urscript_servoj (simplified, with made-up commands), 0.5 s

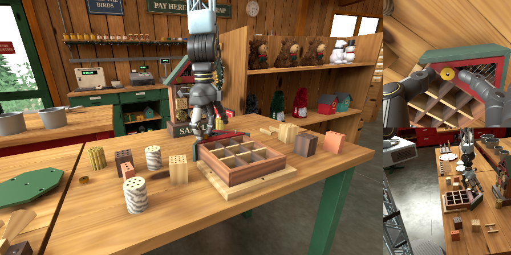R joints 11 68 -2 111 60 2 16, 579 -120 97, 0 0 -100, 4 -100 0, 40, tips 0 -32 175, 30 118 163, 0 31 178, -30 123 159. Torso joints 862. Base. Camera 272 388 325, 55 -77 -33, -82 -57 -5
servoj([0.1941, 1.1790, -0.0340, 1.9419, 1.0487, 0.0330, 0.2732])
rq_move(188)
set_thumb([0.000, -0.032, 0.175])
set_index([0.030, 0.118, 0.163])
set_middle([0.000, 0.031, 0.178])
set_ring([-0.030, 0.123, 0.159])
set_torso([0.862])
set_base([0.000, 0.000, 0.0000])

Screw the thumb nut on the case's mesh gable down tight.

servoj([0.2229, 1.1788, -0.0060, 1.9438, 0.4984, 0.0149, -0.2549])
set_index([0.030, 0.124, 0.158])
set_middle([0.000, 0.031, 0.177])
set_ring([-0.030, 0.124, 0.157])
